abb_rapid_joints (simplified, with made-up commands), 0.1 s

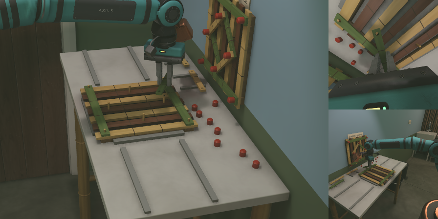R joints 7 27 74 -1 77 -46, 921 -104 82, 3 -3 -100, -64 77 -4, 17. Camera 56 -1249 853, 52 68 -52, 81 -58 4
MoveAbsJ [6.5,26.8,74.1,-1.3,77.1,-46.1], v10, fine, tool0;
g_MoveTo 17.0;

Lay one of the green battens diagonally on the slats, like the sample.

MoveAbsJ [9.1,22.8,80.7,-1.0,75.1,-38.6], v300, fine, tool0;
g_MoveTo 0.0;
